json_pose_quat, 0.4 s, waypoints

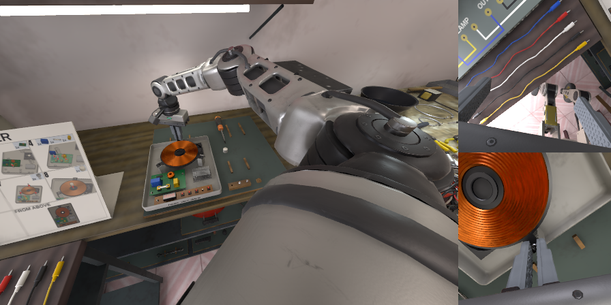R 575 -334 874, 0 0 -100, 88 47 0, 8. L 403 295 1081, 0 0 -100, 0 -100 0, 110. Base. Head -52 45. Camera 91 -64 1288, 44 -56 -71, -79 -62 0
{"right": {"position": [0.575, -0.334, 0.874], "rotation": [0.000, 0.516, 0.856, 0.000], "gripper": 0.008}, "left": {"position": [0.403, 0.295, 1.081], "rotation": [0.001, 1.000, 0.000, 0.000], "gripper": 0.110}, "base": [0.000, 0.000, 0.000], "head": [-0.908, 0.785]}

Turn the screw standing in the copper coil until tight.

{"right": {"position": [0.574, -0.333, 0.875], "rotation": [0.000, 0.540, 0.842, -0.001], "gripper": 0.013}}
